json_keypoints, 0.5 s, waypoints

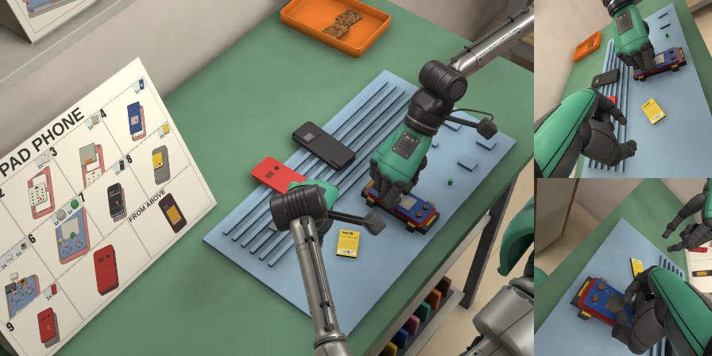R 369 14 30, 0 0 -100, 2 100 0, 3, tips 17 33 106, 18 59 107, 6 44 74, -10 40 66, -22 39 59. L 407 193 90, 0 0 -100, -42 91 0, 15, tips 16 -25 124, 15 -68 126, 6 -43 74, -10 -40 66, -21 -39 60. Base. Camera -29 835 1180, 41 -48 -78, -77 -64 -1
{"right": {"points": [369.1, 13.9, 149.8, 368.6, 2.2, 29.8, 369.0, 25.5, 29.8], "thumb": [17.3, 33.2, 106.1], "index": [18.3, 59.4, 106.9], "middle": [5.9, 43.5, 73.7], "ring": [-10.3, 40.4, 65.7], "little": [-21.5, 39.1, 59.2]}, "left": {"points": [406.1, 193.1, 210.3, 399.3, 208.7, 90.2, 414.1, 176.8, 90.4], "thumb": [15.5, -25.4, 124.4], "index": [15.1, -67.6, 125.8], "middle": [6.5, -43.5, 74.1], "ring": [-9.8, -40.1, 66.2], "little": [-21.3, -39.0, 59.8]}, "base": [0.0, 0.0, 0.000]}

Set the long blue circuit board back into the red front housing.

{"right": {"points": [368.7, 13.8, 140.9, 368.1, 2.3, 20.9, 368.6, 25.0, 20.9], "thumb": [17.3, 33.5, 105.5], "index": [18.1, 58.7, 106.8], "middle": [5.9, 43.5, 71.7], "ring": [-9.7, 40.4, 64.5], "little": [-20.6, 39.1, 57.1]}, "left": {"points": [406.2, 193.0, 210.2, 399.3, 208.6, 90.2, 414.1, 176.8, 90.3], "thumb": [16.0, -25.7, 124.4], "index": [15.6, -67.8, 124.9], "middle": [6.3, -43.3, 74.9], "ring": [-9.8, -40.1, 66.3], "little": [-21.1, -39.0, 59.9]}, "base": [-0.1, -0.1, 0.000]}
